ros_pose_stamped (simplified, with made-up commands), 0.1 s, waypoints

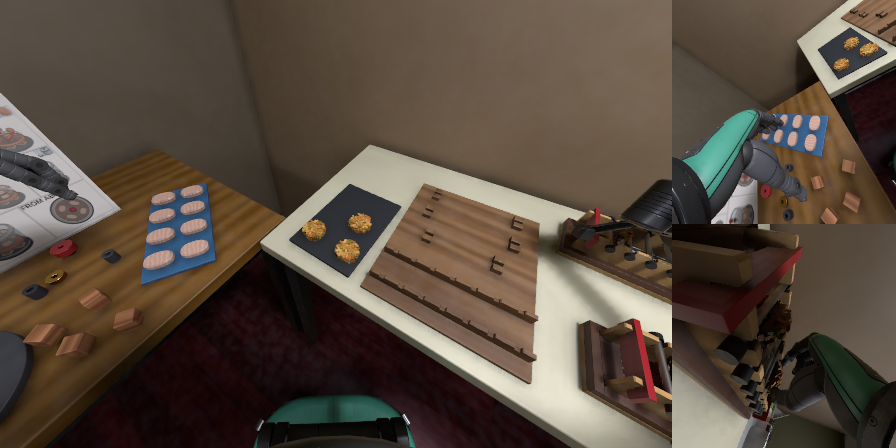R 348 -690 79, -57 -64 -51, 75 -66 0, 24, tips 15 19 124, 15 73 126, 6 43 74, -10 40 65, -21 39 59. L 346 394 220, 0 -1 -100, -90 43 0, 96, tips 15 12 123, 21 -106 124, 4 -106 125, -13 -107 122, -28 -104 102. Base. Camera 144 -3 423, 67 -2 -74, -3 -100 0
right_pose: {position: {x: 0.3483, y: -0.6898, z: 0.0794}, orientation: {x: 0.793, y: 0.358, z: -0.450, w: 0.203}}
right_gripper: {position: 0.0237}
right_thumb: {thumb_x: 0.0153, thumb_y: 0.0195, thumb_z: 0.1244}
right_index: {index_x: 0.0153, index_y: 0.0730, index_z: 0.1256}
right_middle: {middle_x: 0.0064, middle_y: 0.0433, middle_z: 0.0738}
right_ring: {ring_x: -0.0100, ring_y: 0.0402, ring_z: 0.0654}
right_little: {little_x: -0.0212, little_y: 0.0391, little_z: 0.0594}
left_pose: {position: {x: 0.3462, y: 0.3944, z: 0.2203}, orientation: {x: 0.532, y: -0.847, z: 0.002, w: 0.001}}
left_gripper: {position: 0.0960}
left_thumb: {thumb_x: 0.0151, thumb_y: 0.0120, thumb_z: 0.1231}
left_index: {index_x: 0.0211, index_y: -0.1057, index_z: 0.1242}
left_middle: {middle_x: 0.0040, middle_y: -0.1062, middle_z: 0.1253}
left_ring: {ring_x: -0.0125, ring_y: -0.1069, ring_z: 0.1215}
left_little: {little_x: -0.0281, little_y: -0.1044, little_z: 0.1022}
base: {forward: 0.0000, left: 0.0000, turn_left: 0.000}

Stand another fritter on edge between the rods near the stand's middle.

right_pose: {position: {x: 0.3483, y: -0.6898, z: 0.0794}, orientation: {x: 0.796, y: 0.357, z: -0.444, w: 0.204}}
right_gripper: {position: 0.0252}
right_thumb: {thumb_x: 0.0152, thumb_y: 0.0181, thumb_z: 0.1244}
right_index: {index_x: 0.0153, index_y: 0.0758, index_z: 0.1256}
right_middle: {middle_x: 0.0065, middle_y: 0.0434, middle_z: 0.0738}
right_ring: {ring_x: -0.0100, ring_y: 0.0403, ring_z: 0.0655}
right_little: {little_x: -0.0210, little_y: 0.0391, little_z: 0.0593}
left_pose: {position: {x: 0.3459, y: 0.3939, z: 0.2206}, orientation: {x: 0.536, y: -0.844, z: 0.001, w: -0.001}}
base: {forward: 0.0003, left: -0.0006, turn_left: 0.000}
